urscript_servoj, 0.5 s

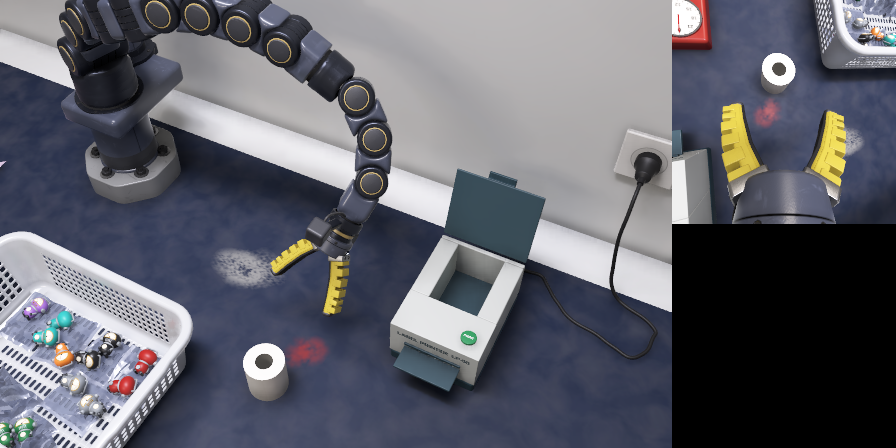R joints 19 23 -15 13 -30 27 -65, 471 -167 138, -24 -67 -70, -97 20 14, 68. Camera 827 -651 955, -34 56 -76, 87 48 -4
servoj([0.3277, 0.3998, -0.2533, 0.2215, -0.5229, 0.4784, -1.1281])
rq_move(59)

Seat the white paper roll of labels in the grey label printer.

servoj([0.4392, 0.4737, -0.3474, 0.2251, -0.8283, 0.4759, -0.7510])
rq_move(63)
